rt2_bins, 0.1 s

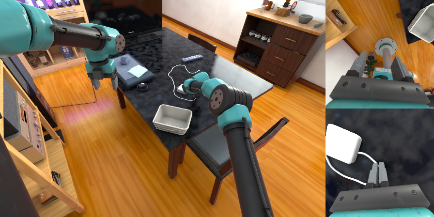R 903 -171 26, 41 0 -91, 2 -100 1, 3. L 579 259 339, -3 -1 -100, 0 -100 1, 63. Camera 51 4 753, 70 4 -71, 5 -100 0

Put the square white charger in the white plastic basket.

0 113 126 128 127 143 130 248 135 126 119 128 128 128 162
